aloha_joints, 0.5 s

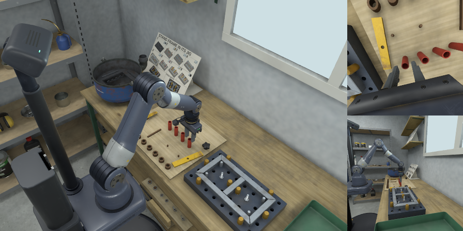R joints -6 44 84 0 52 6, 536 50 88, -1 0 -100, 0 100 0, 35. Torso joints 463. Base. Camera -157 -660 1169, 46 56 -68, 78 -63 1
[-0.102, 0.769, 1.461, 0.002, 0.916, 0.099, 0.32, 0.463, 0.000, 0.000, 0.000]

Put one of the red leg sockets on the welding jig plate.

[-0.101, 0.820, 1.471, 0.003, 0.854, 0.097, 0.32, 0.463, 0.000, 0.000, 0.000]
